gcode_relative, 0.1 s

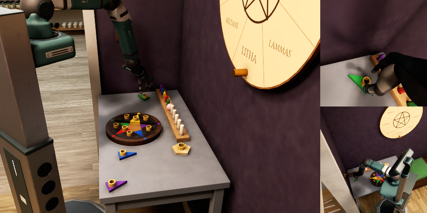R 649 21 56, -1 13 -99, 98 -17 -3, 23, tips 15 20 124, 15 74 126, 6 43 74. Base. Camera -519 -1061 782, 68 57 -46, 64 -77 1

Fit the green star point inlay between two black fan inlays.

G91 G1 X0.0 Y0.1 Z0.4 A1.8 B0.3 C-2.5 S22.8
